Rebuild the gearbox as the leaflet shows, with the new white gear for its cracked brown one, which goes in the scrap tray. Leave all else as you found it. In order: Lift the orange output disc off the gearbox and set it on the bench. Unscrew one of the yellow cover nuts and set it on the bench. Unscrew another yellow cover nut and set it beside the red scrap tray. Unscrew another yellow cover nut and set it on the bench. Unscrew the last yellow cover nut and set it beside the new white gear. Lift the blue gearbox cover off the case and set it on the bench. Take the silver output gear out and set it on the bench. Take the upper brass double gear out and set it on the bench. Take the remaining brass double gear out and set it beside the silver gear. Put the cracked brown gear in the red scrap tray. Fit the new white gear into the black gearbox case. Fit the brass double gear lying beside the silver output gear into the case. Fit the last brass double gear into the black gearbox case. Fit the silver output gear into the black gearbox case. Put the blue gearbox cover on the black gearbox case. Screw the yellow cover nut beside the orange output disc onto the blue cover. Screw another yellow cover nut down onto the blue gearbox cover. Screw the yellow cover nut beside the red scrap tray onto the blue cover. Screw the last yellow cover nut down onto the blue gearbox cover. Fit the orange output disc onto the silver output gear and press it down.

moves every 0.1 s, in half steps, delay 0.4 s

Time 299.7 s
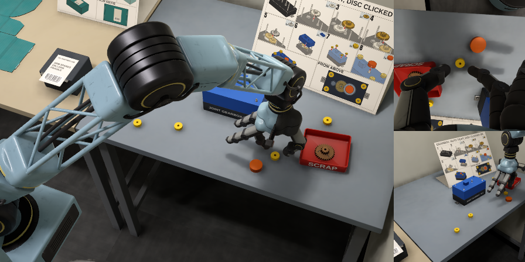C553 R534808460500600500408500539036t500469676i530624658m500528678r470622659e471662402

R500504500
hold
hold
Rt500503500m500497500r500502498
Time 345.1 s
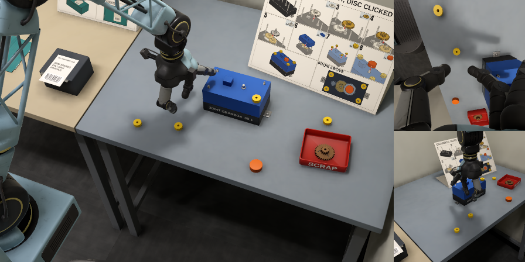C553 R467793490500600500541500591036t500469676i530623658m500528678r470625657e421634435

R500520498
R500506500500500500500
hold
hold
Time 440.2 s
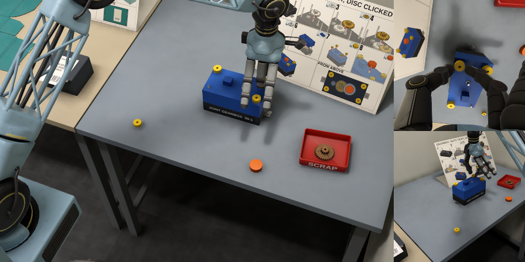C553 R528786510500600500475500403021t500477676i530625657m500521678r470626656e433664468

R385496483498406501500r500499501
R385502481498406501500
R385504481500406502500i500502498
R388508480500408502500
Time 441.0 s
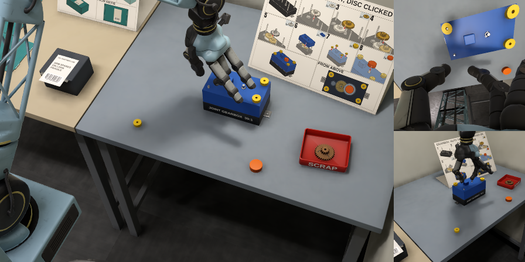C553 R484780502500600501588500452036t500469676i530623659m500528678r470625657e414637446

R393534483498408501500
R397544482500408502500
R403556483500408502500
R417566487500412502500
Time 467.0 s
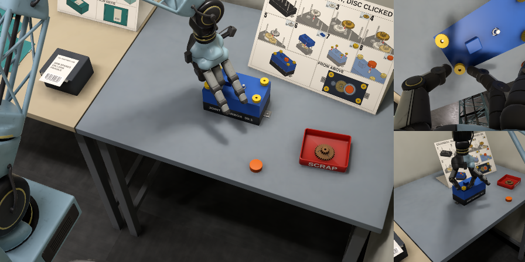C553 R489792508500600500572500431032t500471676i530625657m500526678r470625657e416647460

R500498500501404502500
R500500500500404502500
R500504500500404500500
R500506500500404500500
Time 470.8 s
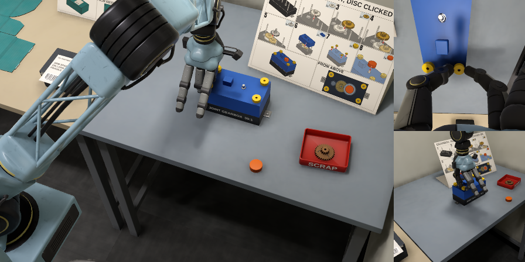C553 R489792509500600500460501408019t500478677i530626656m500521677r470627655e464657416

hold
R499500498500540502500
R499500498500580500500
R496498499500596500500
R496498499500596500500
R498500500500596500500
R496498499498598500500e469482528
R496498501500600500500
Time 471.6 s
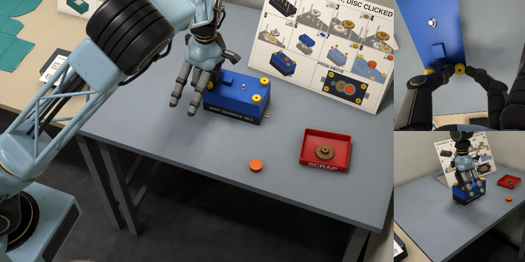C553 R489792509500600500430500429019t500479676i530626656m500521677r470627655e459654420

R496500501500600500500
R496498501500600500500
R495498503500600500500
R496498501500600500500
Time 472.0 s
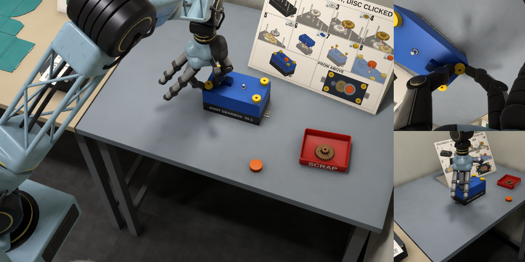C553 R489792509500600500401500484019t500478676i530626656m500521677r470627655e454651424

R497498503500600500500
R497498503500600500500
R497498503500600500500
R497498505500600500500
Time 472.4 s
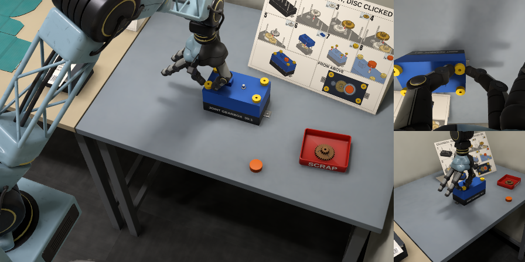C553 R489792508500600500421500562019t500479676i530626656m500521677r470627655e445647432

R497498505500600500500
R499498506500600500500
R499498504500600498500
R499498504500600498500
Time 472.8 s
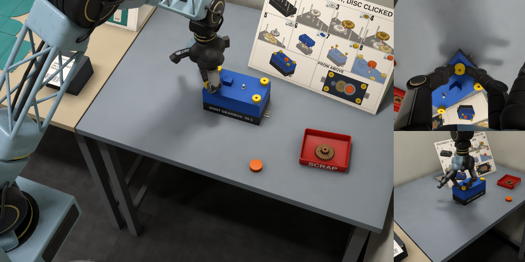C553 R489792508500600500484500599019t500479676i530626656m500521677r470627655e438645439

R499498504500600500500
R501498504500600500500
R501498504500600500500
R501498504500600498500
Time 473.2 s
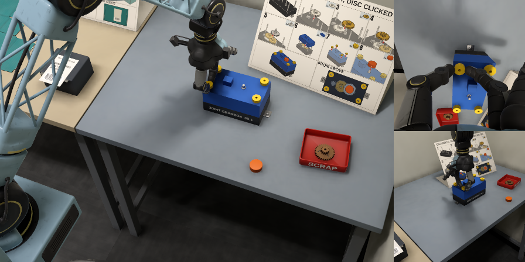C553 R489792508500600500555500584020t500479676i530626656m500521677r470627655e431645446

R501498502500600498500
R501498502500600500500t500501500i500502498
R501498502500600500500
R502498500500600500500
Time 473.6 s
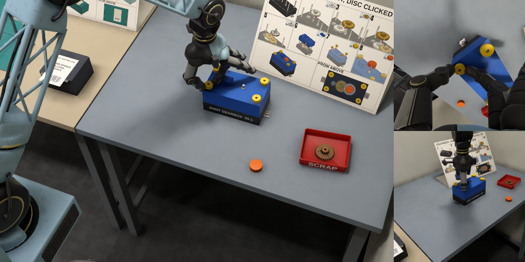C553 R489792508499600500597501525019t500479676i530626656m500521677r470627655e424645452

R500498500500600500500t500503499i500502498
R500498502500600500500t500505498
R498498501498600500500t500507497
R498498501498598500500
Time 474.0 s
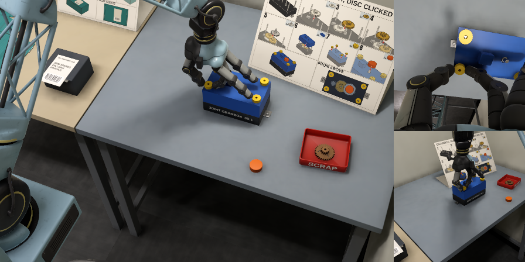C553 R489792508500600500589500453021t500477677i530626656m500521677r470627655e418646459

R498500500500598500500
R498500500500598500500
R498498500500598500500
R498498500498598500500t500502500i500502498
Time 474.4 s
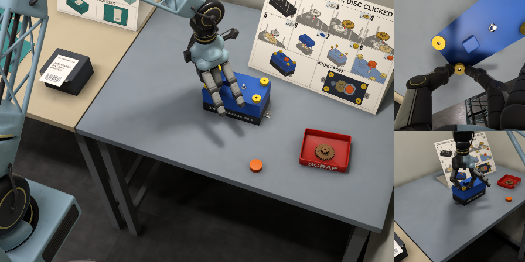C553 R489792508499600500542500409020t500478676i530626655m500521677r470627655e412648464

R498498500498596500500t500503500
R498500501500590500500t500504500
R498500501500560500500t500507499i500502498
Rt500509497
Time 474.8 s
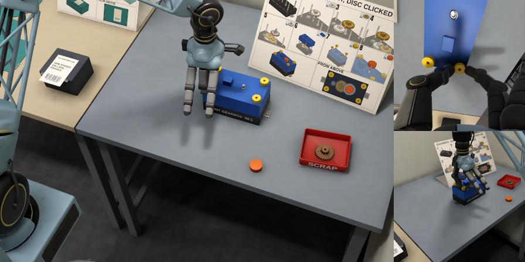C553 R489792508500600501461500408020t500478676i530627655m500521677r470627655e403653473

Rt500511496
hold
R498500500500500500500t500501499m500495498
R498500500500510500500m500498499
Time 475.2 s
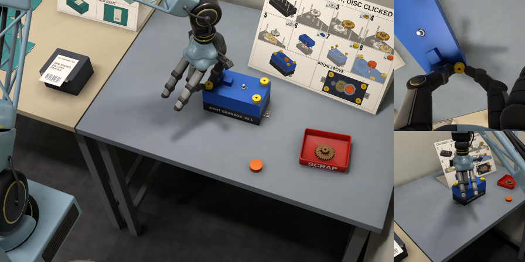C553 R488792508500600500419500441020t500477677i530628654m500520677r470627655e399656478

R498500500500522500500t500499500m500499500
R498500500500524500500m500501500
Rt500499500
R500498498500472500500m500502500
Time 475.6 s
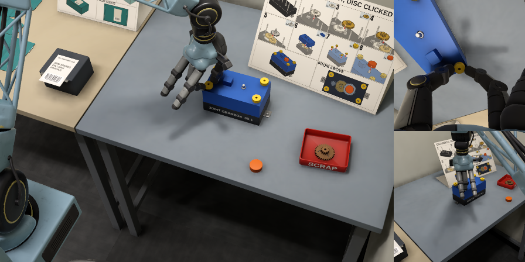C553 R488792509500600500417500444021t500477677i530629653m500521677r470627655e398656478

R500500498500430500500t500498500m500503500
R503500497500408500500t500494499i500499501m500506500
R500500498500402500500i500497503m500505501r500499501
R500498500500402500500t500496499
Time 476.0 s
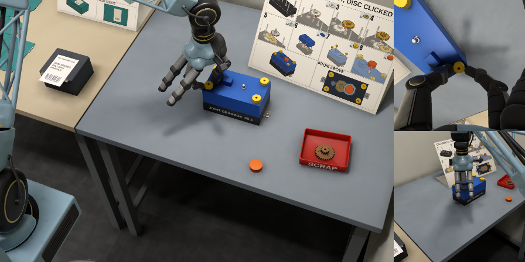C553 R488792509500600500416500446023t500475677i530629653m500522677r470627655e398657478

R500498500500404500500t500499500i500497503m500501501r500498502
R502498500500404500500
R502500500500404500500t500501500
R502500500500404500500
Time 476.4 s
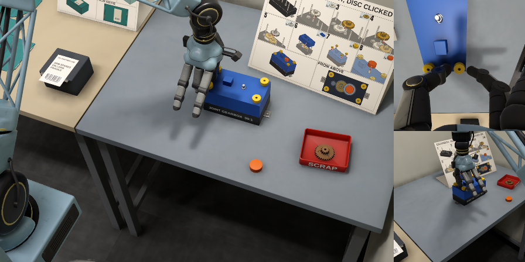C553 R488792508500600500471500404034t500470676i530627655m500527678r470626656e405652471

R500498500500404500500
R500496500500402500500
R500492500502400500500
R502492500502400500500
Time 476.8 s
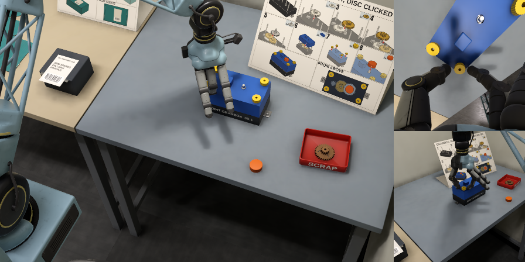C553 R489792508500600500542500409034t500470676i530625656m500527678r470625657e412648465

R500494498500400500500
R500496500500400500500
R500496500500402502500
R500500500500404502500
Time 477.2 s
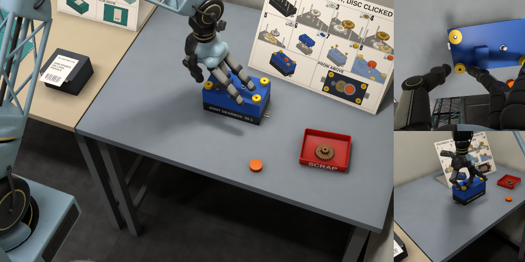C553 R489791509500600500592500462033t500470676i530625657m500527678r470625657e418645457

R500502500500404500500e536498467
R500504500500404500500
R500506500500404500500
R500508502500402500500
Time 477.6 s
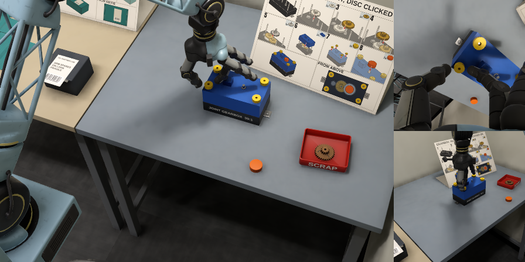C553 R489790509500600500594500534033t500470676i530625657m500527678r470625657e425644451

R498506500500400502500
R500504498500400502500
R500502500502400500500
R498500500502400500500
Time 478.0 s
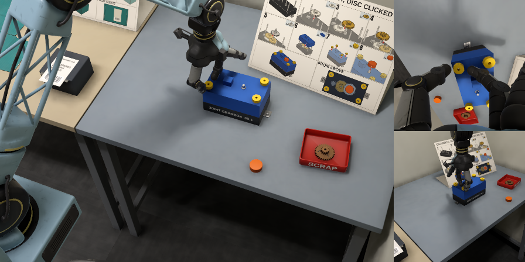C553 R489792509501600500547500588033t500470676i530625657m500527678r470625657e432644444

R499498498500400500500
R500500498500400500500
R500502500500400500500
R500502500500400500500
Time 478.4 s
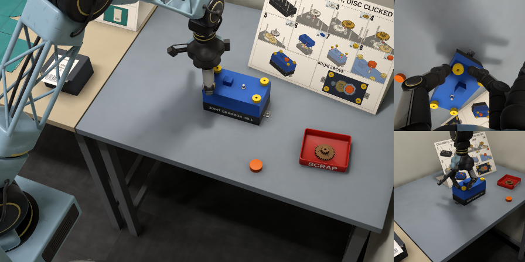C553 R488792509500600500473500596033t500470676i530625657m500527678r470625657e439645438

R500502500500402500500
R500500500500418500500
R498500500500456500500
R498500500
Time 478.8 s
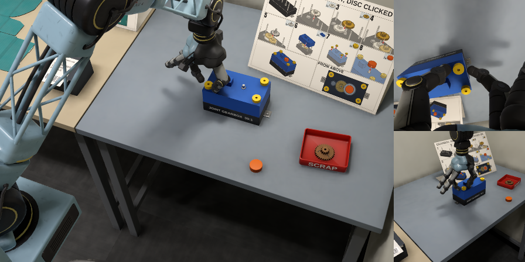C553 R488792509500600500415500552033t500470676i530625657m500527678r470625657e446647431

hold
hold
hold
Rt500502500m500499500
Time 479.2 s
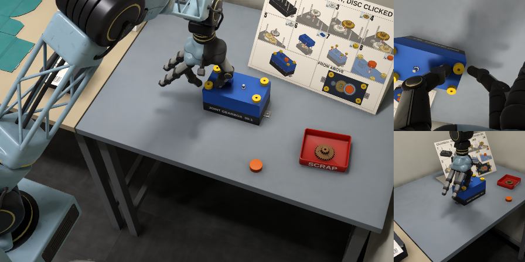C553 R488792509500600500401500516033t500470676i530625657m500527678r470625657e450649428

Rt500506500m500496500
Rm500495500
Rt500506500m500495500
Rt500501500m500495500
Rm500495500
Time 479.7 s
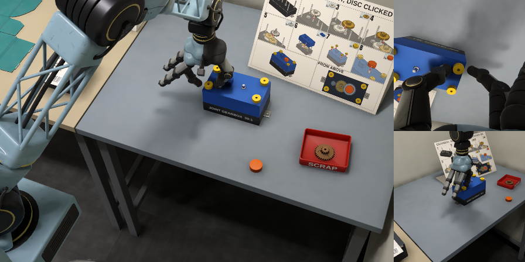C553 R488792509500600500401500517031t500472676i530625657m500526678r470625657e450649428

Rt500500499m500495500
Rt500504499m500498499
Rt500510497i500497503m500490496r500496504
Rt500516495i500493506m500482492r500493506
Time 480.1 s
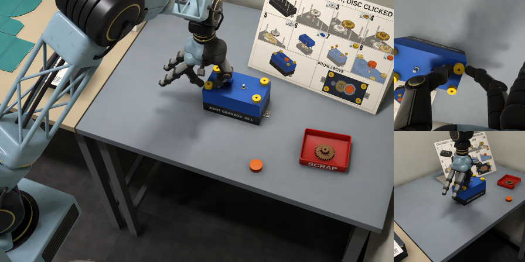C553 R488792509500600500401500517023t500475677i530625657m500520678r470625657e450649428

Rt500518493i500491508m500478490r500493506
Ri500492507r500492506
Ri500492506m500478491r500492506
Rt500516494i500492506r500492506
Ri500494504r500492505
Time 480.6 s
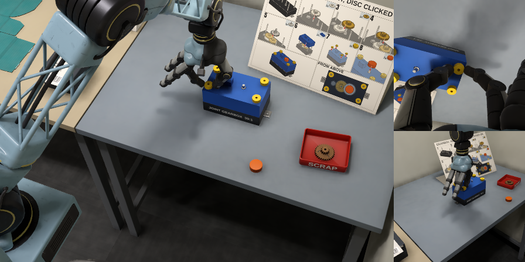C553 R488792509500600500401500517019t500477676i530620661m500519677r470619662e450649428

Ri500504497r500505496
Ri500504497r500508494
Ri500504497
Ri500504497r500509493
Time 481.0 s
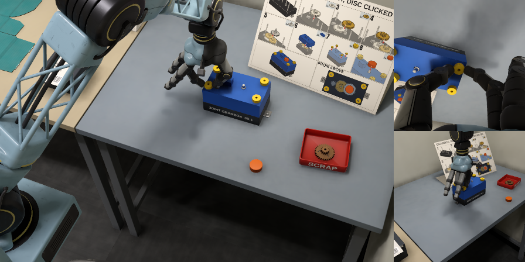C553 R488792509500600500401500517018t500477676i530609670m500519677r470610668e450649428

Rr500508494
Ri500504497
Rr500504496
hold
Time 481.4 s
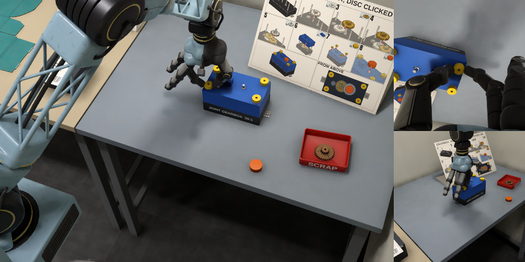C553 R488792509500600500401500517018t500477676i530608670m500519677r470619662e450649428

hold
hold
R498500501500540502500i500508494r500505495
R498500501500582502500
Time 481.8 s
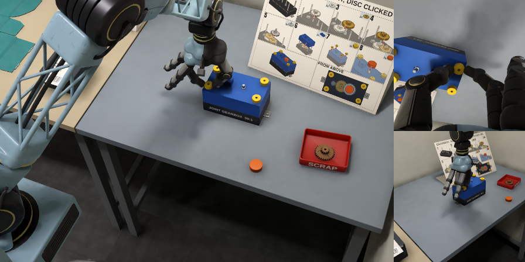C553 R488792509500600500401500517018t500477676i530609670m500519677r470623658e450649428

R498498501500600500500
R498498501500602500500i500508494
R500498502500602500500i500508494
R500498502500602500500i500507494
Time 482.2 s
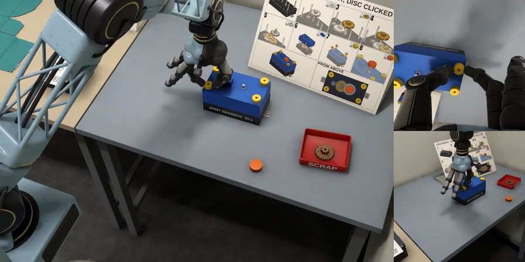C553 R488792509499600500410499545018t500477676i530611668m500518677r470623659e447648431

R498498501500600500500
R498498501500600500500
R500498502498600500500
R500498502498602500500
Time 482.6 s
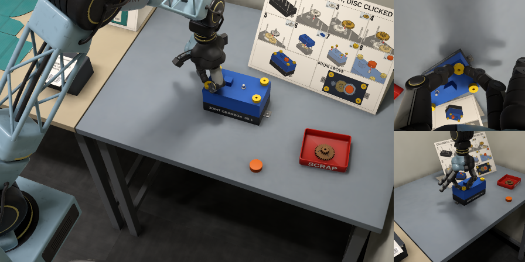C553 R489792509500600500465500594018t500477676i530618663m500519677r470623659e440646437

R498498501500602500500
R498498501500600498500e472498524
R500498502500600498500
R500498502500602500500
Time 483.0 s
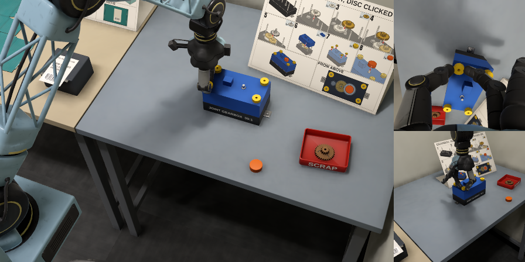C553 R489792509499600500538501592018t500477676i530616664m500519677r470623659e433645444

R498498501500602500500
R498498501500600500500
R498498501500600500500i500507494
R500500502500602500500
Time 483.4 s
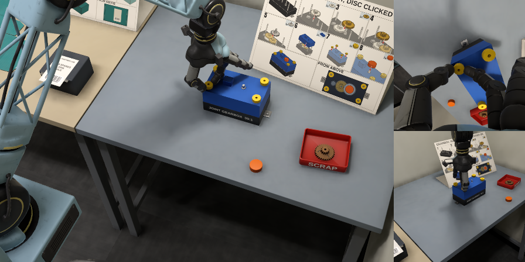C553 R489792508500600500591500542018t500477676i530616664m500519678r470623659e427645450

R500498502500602500500i500507494
R498498501500600500500i500507493m500477490
R498500501500600500500i500507494
R498498501498602500500
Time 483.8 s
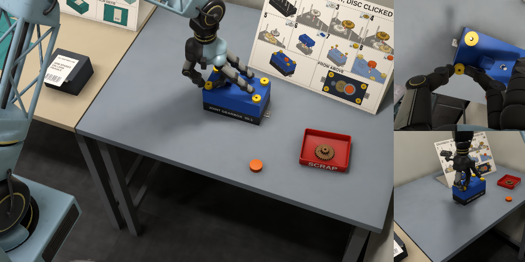C553 R489792508499600500595501469018t500478675i530619662m500519678r470623659e420646456

R498498501498602500500
R498500501500600500500
R498500501500600500500
R498500501498600500500
